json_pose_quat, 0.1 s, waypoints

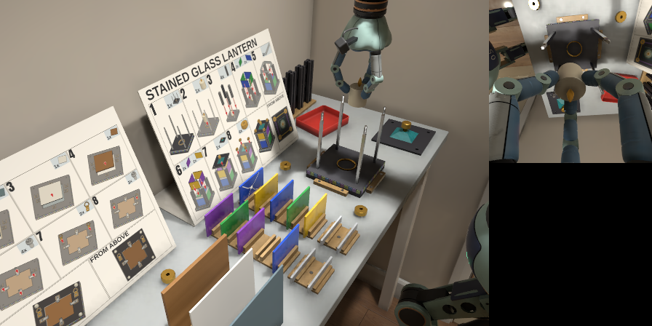R 327 -54 1014, 0 -1 -100, 71 -70 0, 32, tips 0 -24 146, 21 12 146, -21 12 146. Base. Camera 162 755 1396, 39 -71 -58, -89 -46 -3
{"arm": {"position": [0.327, -0.054, 1.014], "rotation": [0.003, 0.923, 0.385, -0.001], "gripper": 0.032, "thumb": [0.000, -0.024, 0.146], "index": [0.021, 0.012, 0.146], "middle": [-0.021, 0.012, 0.146]}, "base": [0.000, 0.000, 0.000]}

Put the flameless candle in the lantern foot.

{"arm": {"position": [0.328, -0.053, 1.015], "rotation": [0.002, 0.923, 0.385, 0.001], "gripper": 0.018, "thumb": [0.000, -0.013, 0.141], "index": [0.006, 0.004, 0.140], "middle": [-0.005, 0.003, 0.139]}, "base": [0.003, -0.019, 0.000]}
